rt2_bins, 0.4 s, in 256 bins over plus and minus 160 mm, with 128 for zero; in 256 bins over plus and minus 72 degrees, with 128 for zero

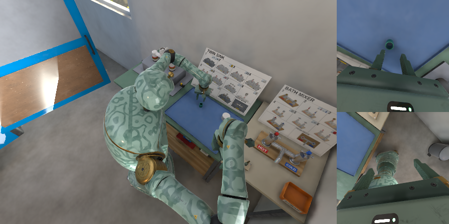R 366 -189 380, 0 0 -100, 0 -100 0, 110. L 448 346 83, -1 0 -100, -90 43 1, 42. Base. Camera 141 -413 1067, 4 56 -83, 99 -10 -3

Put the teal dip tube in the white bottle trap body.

0 128 128 128 128 128 128 0 132 120 124 129 128 128 157 128 128 128
